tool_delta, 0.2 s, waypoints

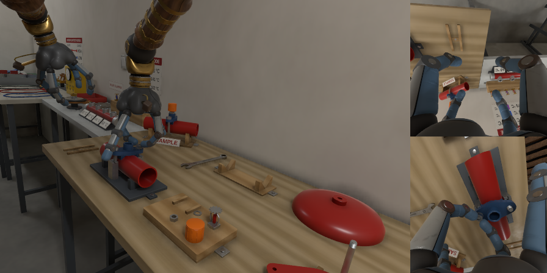R -177 262 717, 0 100 0, -93 0 37, 12, tips 0 -16 162, 138 0 164, 1 16 162, -138 0 164. L -482 152 925, 18 91 38, -98 19 0, 110, tips 0 65 179, 64 0 179, 0 -65 179, -65 0 178. Base. Camera 1238, 3 29 96, 100 -9 0

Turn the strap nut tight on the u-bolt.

R501499501500500549488t500506496i495500504m499494496r507500505 L500500500500500500499t500500500i500500500m500500500r500500500 B501500500
